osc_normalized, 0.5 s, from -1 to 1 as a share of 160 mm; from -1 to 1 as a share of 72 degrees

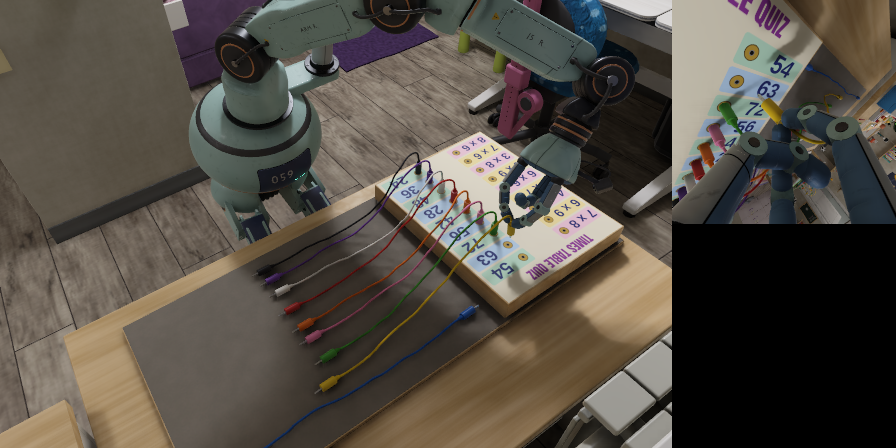R 571 168 126, 8 -64 -76, 6 -76 65, 14, tips 0 28 102, 8 2 144, -8 2 145. Base. Camera 948 -386 780, -61 34 -72, 54 84 -7

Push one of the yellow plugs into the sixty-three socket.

[-0.019, 0.112, -0.091, -0.093, -0.002, 0.001, 1.00, 0.000, 0.000, 0.000, 0.000, 0.000, 0.000, 0.000, 0.000, 0.000, 0.000, 0.000, 0.000]
